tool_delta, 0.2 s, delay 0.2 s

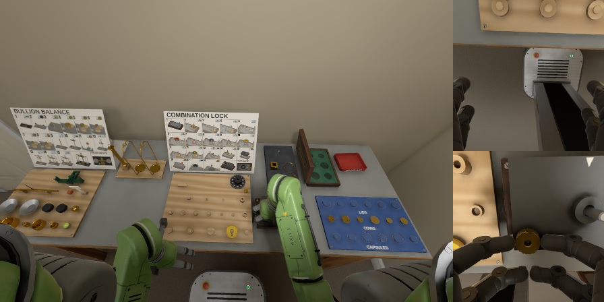R 160 726 229, 0 100 0, 100 0 -3, 25, tips 19 -21 130, 18 20 131, -18 8 130, -18 -8 129. L -183 680 88, 0 100 0, 100 0 -2, 126, tips 18 74 147, 18 -74 147, -18 -74 147, -18 74 147. Base. Camera 801, 0 79 61, 100 0 0

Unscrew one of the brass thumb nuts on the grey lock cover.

R508486492500500610510t500496501i500507500m500515501r500485501 L500500500500500500500 B500500500
